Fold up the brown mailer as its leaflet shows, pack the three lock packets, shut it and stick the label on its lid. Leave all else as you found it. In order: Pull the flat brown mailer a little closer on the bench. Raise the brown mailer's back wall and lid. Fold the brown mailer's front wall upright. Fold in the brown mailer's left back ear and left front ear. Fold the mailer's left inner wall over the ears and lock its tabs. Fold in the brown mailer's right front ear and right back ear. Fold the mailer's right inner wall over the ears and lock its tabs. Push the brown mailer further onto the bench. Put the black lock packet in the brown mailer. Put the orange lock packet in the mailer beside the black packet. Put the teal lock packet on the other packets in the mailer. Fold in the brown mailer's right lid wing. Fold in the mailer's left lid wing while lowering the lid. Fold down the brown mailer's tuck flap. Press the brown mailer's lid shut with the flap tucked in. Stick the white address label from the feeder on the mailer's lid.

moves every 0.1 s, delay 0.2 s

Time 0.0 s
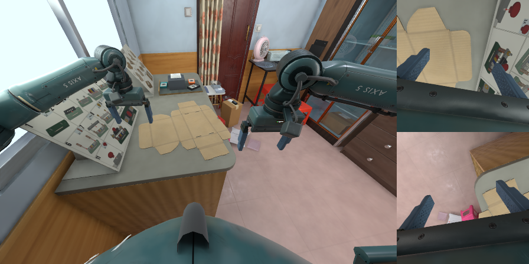C542 R547574315499600500400499496110e617529288 L440578351500600500400500496110e397540293 E498542

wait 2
B500497502
B500494505
B501492508
B501489510
B501486512
B501484514
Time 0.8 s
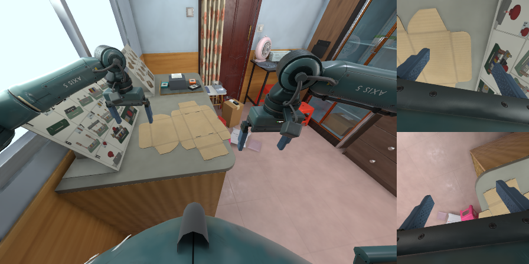C542 R547574316499600500400499496110e617529287 L440578351500600500400500496110e396540293 E498542

B501482517
B501480519
B501477521
B502475523
B502472525
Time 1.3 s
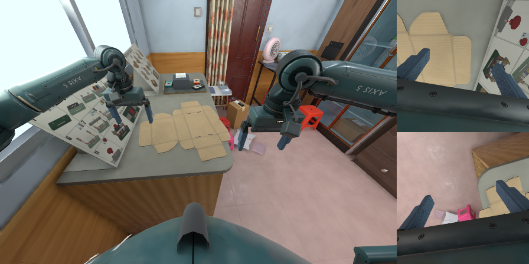C542 R547574315499600500400499496110e616529287 L440578351500600500400500496110e396540293 E498542

B502470527
B502469528
B502468529
B503467531
B503465532
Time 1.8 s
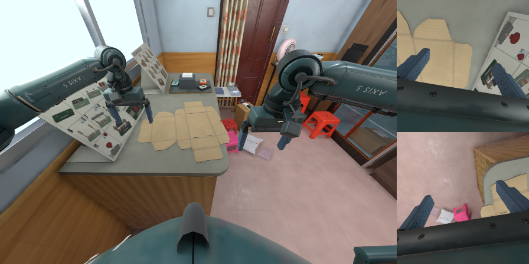C542 R547574316499600500400499496110e616529287 L440578351500600500400500496110e396540294 E498542

B503463533
B503462534
B503462535
B503461536
B503460536
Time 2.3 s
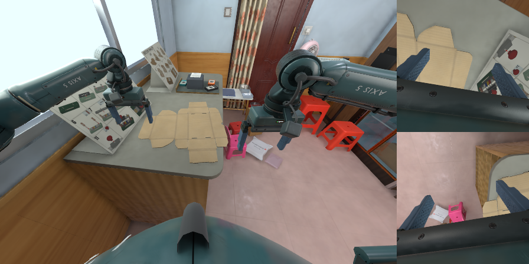C542 R547574316499600500400499496110e615529286 L440578351500600500400500496110e395540294 E498542

B503460536
B503460536
B503460537
B503461536
B503462535
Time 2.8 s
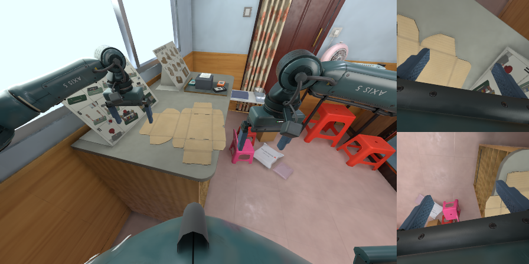C542 R547574316499600500400499496110e616529286 L440578351500600500400500496110e396540294 E498542

B503462535
B503462535
B503463533
B503465532
B503466530
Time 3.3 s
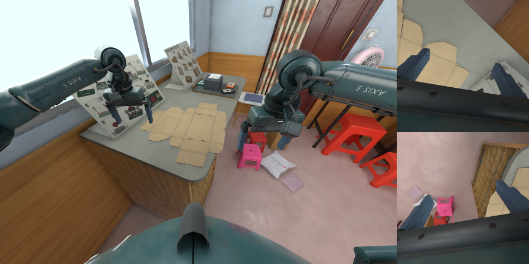C542 R547574316499600500400499496110e615529286 L440578351500600500400500496110e395540294 E498542

B503467529
B502469528
B502472527
B502473525
B502475523
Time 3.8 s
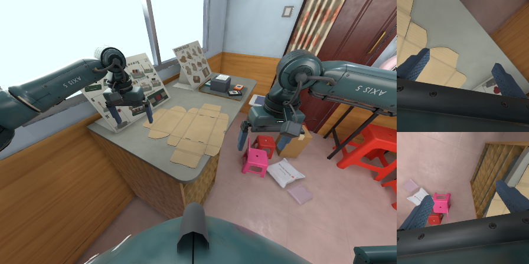C542 R547574315499600500400499496110e616529287 L440578351500600500400500496110e396540294 E498542

B501477520
B501479519
B501482517
B501485514
B501487512
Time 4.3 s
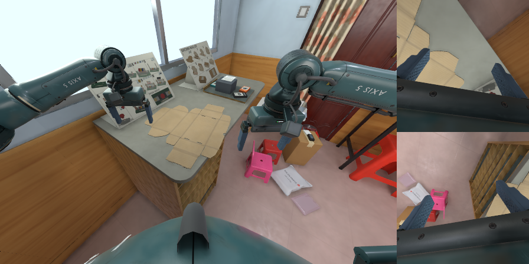C542 R547574316499600500400499496110e616529287 L440578351500600500400500496110e396540293 E498542

B501489510
B500492507
B500495505
hold
B500498501
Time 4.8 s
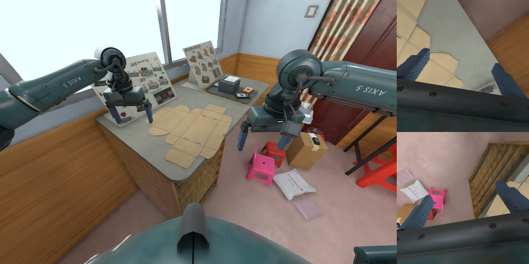C542 R547574315499600500400499496110e617529288 L440578351500600500400500496110e396540293 E498542

B500497502
B501495504
B502492507
B502489509
B503487511
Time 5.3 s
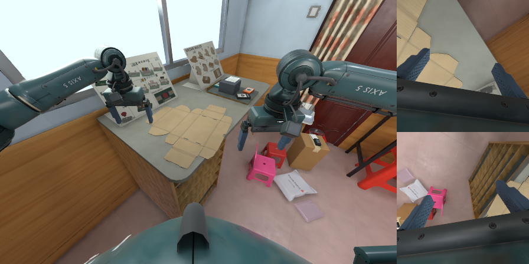C542 R547574316499600500400499496110e617529288 L440578351500600500400500496110e396540293 E498542

B503485513
B504482515
B504480517
B504478519
B505476521
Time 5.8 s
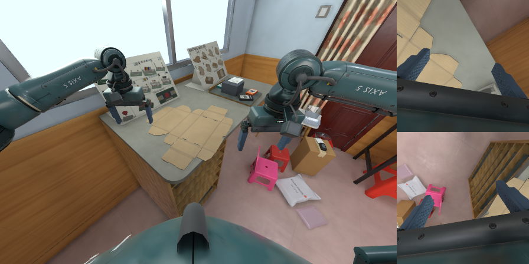C542 R547574316499600500400499496110e616529287 L440578351500600500400500496110e396540293 E498542

B506474523
B506472524
B506470525
B507469527
B507468528
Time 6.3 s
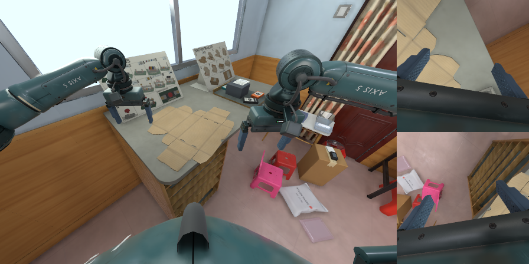C542 R547574315499600500400499496110e616529286 L440578351500600500400500496110e396540293 E498542

B508466530
B508464531
B508463532
B508463532
B508462533
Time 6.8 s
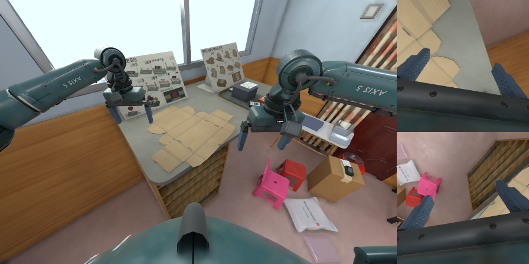C542 R547574315499600500400499496110e616529286 L440578351500600500400500496110e395540294 E498542

B509461533
B509461534
B509460534
B509460534
B509460534
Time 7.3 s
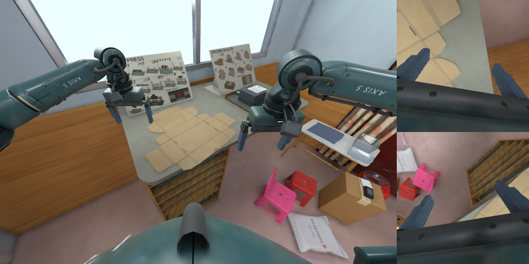C542 R547574315499600500400499496110e615529286 L440578351500600500400500496110e395540294 E498542

B509461534
B508462534
B508462533
B508462533
B508463532
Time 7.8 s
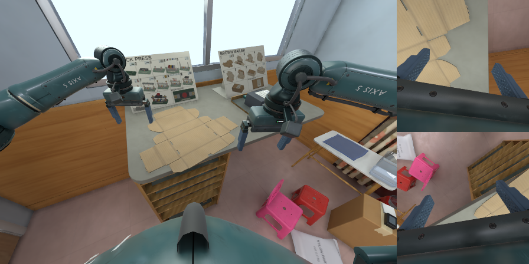C542 R547574315499600500400499496110e616529286 L440578351500600500400500496110e395540294 E498542

B508464531
B508465530
B508466529
B507469527
B506470526
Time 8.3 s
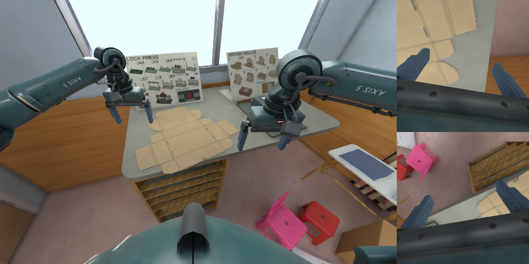C542 R547574315499600500400499496110e616529286 L440578351500600500400500496110e395540293 E498542

B506472524
B506473523
B505475521
B505477520
B504480518
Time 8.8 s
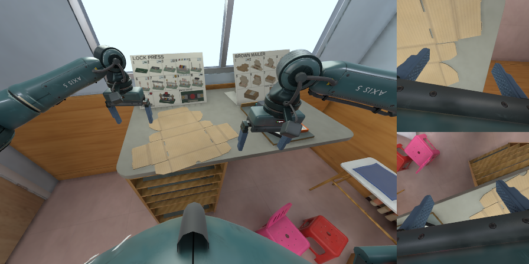C542 R547574315499600500400499496110e616529287 L440578351500600500400500496110e396540293 E498542

B504482516
B503484513
B503486511
B502489510
B502492508
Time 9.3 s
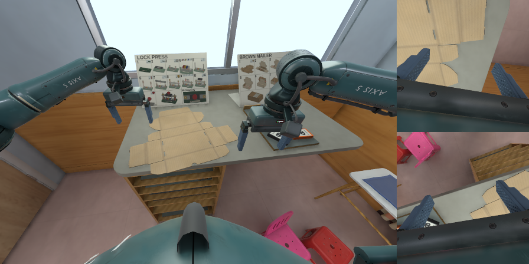C542 R547574315499600500400499496110e616529287 L440578351500600500400500496110e396540293 E498542

B501494505
B500497502
hold
hold
hold
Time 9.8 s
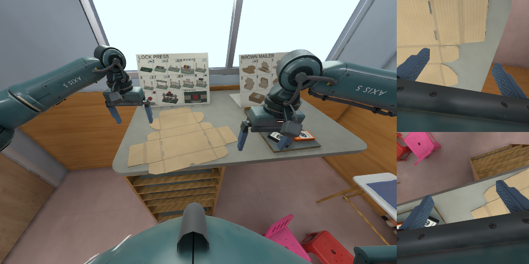C542 R547574315499600500400499496110e617529288 L440578351499600500400499496110e396540293 E498542

hold
hold
E492506
E481514
E476518
E481514
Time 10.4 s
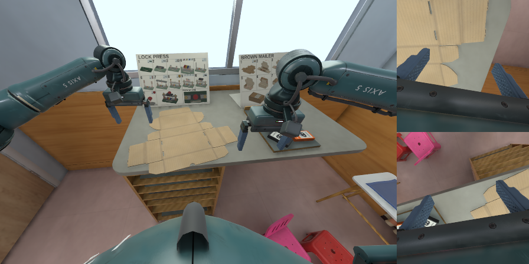C542 R546573316499600500400499496110e616529289 L439578351500600500400500495110e396540292 E498542

hold
hold
hold
hold
hold
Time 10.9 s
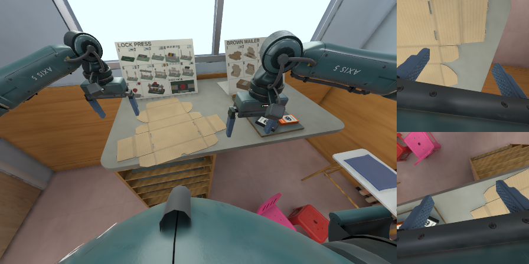C546 R538572320499600500401499487110e611528299 L429577345500600500401500487110e391539283 E493546

hold
R500500500500500500476 L500500500500499500476
R499500500500500500460 L501500500500499500460
R499500501500500500461 L501501500500498500460
R498501502500500500460 L502501500501496499460
R497501502499499500460 L502501500501495499460
R497501503499499500460 L503501499501494499460
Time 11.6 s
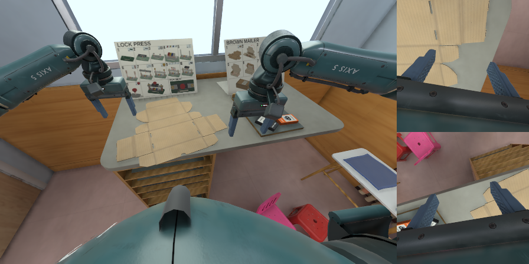C546 R538572320499600500401499487087e611528299 L429577345500600500401500485087e391539283 E493546

R496502503500499500463 L503501499501493499460
R495502504500499501460 L504502499501492499460
R494502505500499501468 L504502500501490499466
R494502505500499500468 L504502500501490498467
R493503506499499500500 L505502499501489498500
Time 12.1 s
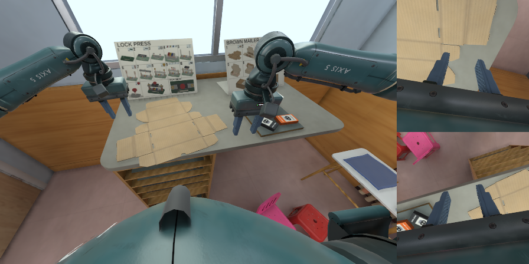C546 R536573322498600499401498485042e609528301 L431577345501600502404502473042e391539283 E493546

R492503507499499500483 L506503499502488498476
R492503507500499500500 L506503499502487498500
R491504507500498501494 L506502499501487498500
R489504508499498501500 L507502499501486498500
R488504511499498500500 L508503500502484497500
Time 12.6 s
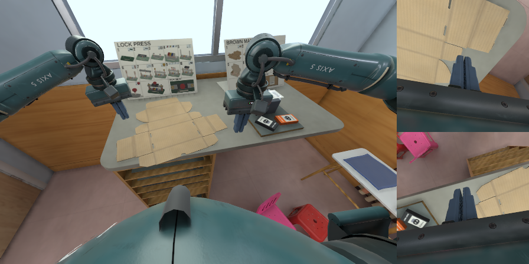C546 R532574325498600498401498483004e605529304 L434579345504600506412506453000e390541282 E493546

R482506516500497500500 L510505499502477495500
R474509522500495500500 L513506498502470493500
R465513530500494500500 L516506497501466491500
R458515535500493500500 L516507497500465490500
R457515537501493500500 L516507498499465490500
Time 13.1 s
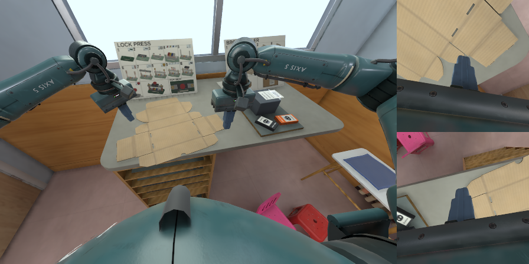C546 R523578333498600496403497478000e595530311 L439581344508599511438514423000e389543281 E493546

R458515537502493499500 L516507498498466489500
R459515537503492499500 L516506497497467488500
R462513533504493499500 L515506497497468488500
R476508521503496499500 L516505498496468488500
L516506497495468488500
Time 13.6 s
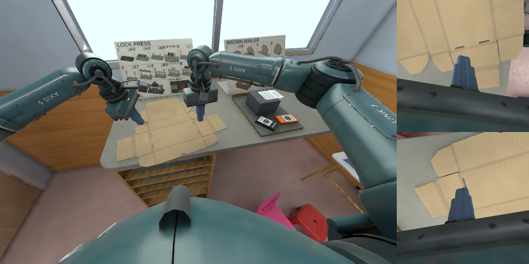C546 R500586352499600497406498465000e568534319 L448584343518597518499518402000e388548280 E493546

L516506497494468487500
L514505497493471487500
L509503498495482491500
hold
hold
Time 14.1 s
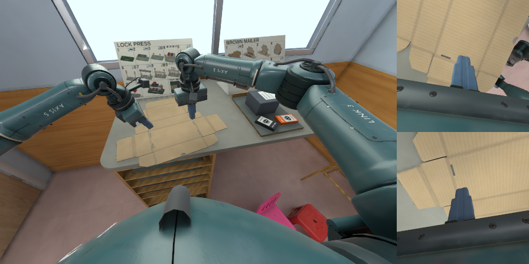C546 R494588357500600500408500461000e559534320 L456587342528593523557503418000e388553278 E493546

hold
R498522499500499500500 L499524500
R497543497 L499546501
R498546497 L499548501500499500500
R499533498 L499534500
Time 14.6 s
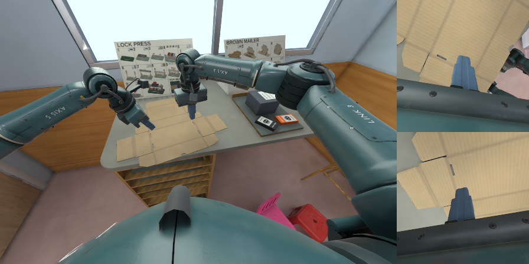C546 R494591357500600500408500461000e559536320 L457591342530593523561500421000e388555278 E493546

R500521499 L500521499
R500512500 L500512500
R500505500 L500508500
R500505499 L500508500499501500500
R501505496500502500500 L501508497499502500500
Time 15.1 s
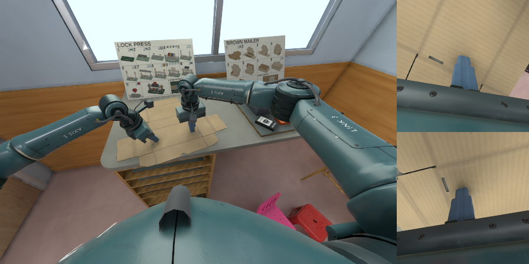C546 R493607356500600500408500461000e559544320 L457607342530592524562500421000e388562275 E493546

R503505490499503500500e508498500 L502508495499503501500
R505506483499505500500 L503508491499505501500
R506506478499507500500 L504508487498507500500e497499497
R508506473499508499500 L505508484498509500500
R509506469499509499500 L506508481498510501500
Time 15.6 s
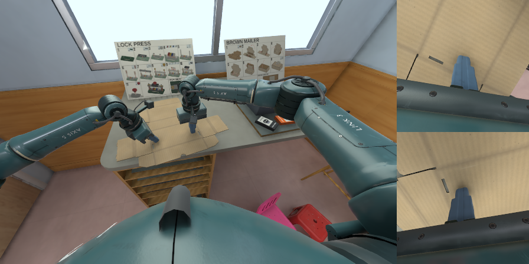C546 R494606353499600501406500465000e562543320 L457606341530592524558502419000e388562275 E493546

R511506465498511499500 L507508478498511501500
R511506464498511500500 L507508478498512500500
R508506475498507499500 L505508485498508500500
hold
L502508495497501500500
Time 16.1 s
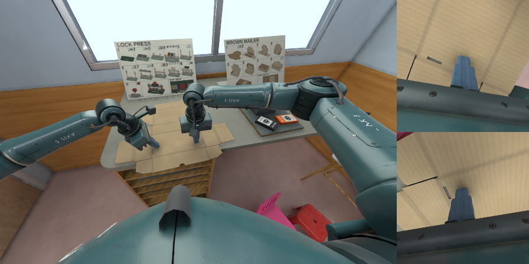C546 R498606338499600501401499483000e572542319 L460607333534592518543502410000e386561272 E493546

hold
hold
R501489498 L501489496
R500475497500500500510 L500472497498501500500
R494476494505499501508 L494465503501501497500
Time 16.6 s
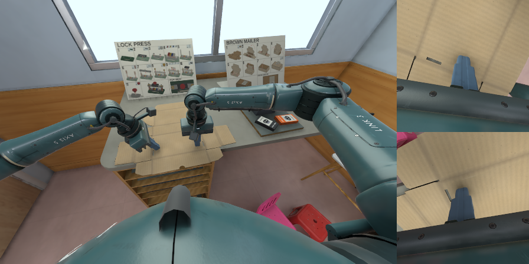C546 R499606336500600501401500485000e573542319 L460607331535592517541502409000e386561272 E493546

R489491487509498502516 L486475505501502494500
R481499480515497503500 L475482511503503490500
R474501472522497504532 L466484515505505486500
R466502462528496505500 L456486518506506482500
R463501459530495505500 L449487521506506479500
